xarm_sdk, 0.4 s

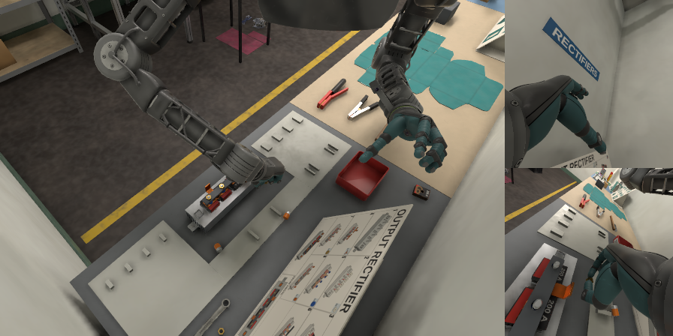R 305 -109 44, 1 1 -100, -66 75 0, 2, tips 18 34 106, 19 58 108, 6 44 63, -10 42 57. L 460 93 395, 77 -62 -15, -50 -44 -75, 96, tips 15 12 123, 21 -106 124, 4 -106 125, -13 -107 122. Base. Camera 800 -137 805, -58 -2 -81, -7 100 3
right.set_servo_cartesian([305.0, -108.9, 44.0, -179.9, 0.8, -138.5])
right.set_gripper_position(21)
right.move_thumb(17.6, 33.6, 106.3)
right.move_index(18.5, 57.6, 107.9)
right.move_middle(6.4, 44.4, 63.1)
right.move_ring(-9.8, 41.7, 56.8)
left.set_servo_cartesian([460.2, 93.2, 394.8, -101.5, -40.4, -121.0])
left.set_gripper_position(850)
left.move_thumb(15.0, 12.0, 123.1)
left.move_index(21.1, -105.7, 124.2)
left.move_middle(4.0, -106.2, 125.3)
left.move_ring(-12.6, -106.9, 121.5)
base.move(0.0, 0.0, 0.0)

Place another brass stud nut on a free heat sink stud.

right.set_servo_cartesian([289.5, -136.6, 89.1, -179.9, 0.9, -165.8])
right.set_gripper_position(2)
right.move_thumb(18.1, 37.1, 104.4)
right.move_index(19.3, 53.0, 105.8)
right.move_middle(6.5, 44.9, 62.6)
right.move_ring(-9.8, 42.2, 56.3)
left.set_servo_cartesian([459.9, 92.6, 394.6, -101.5, -40.4, -120.9])
base.move(0.3, -0.1, 0.0)
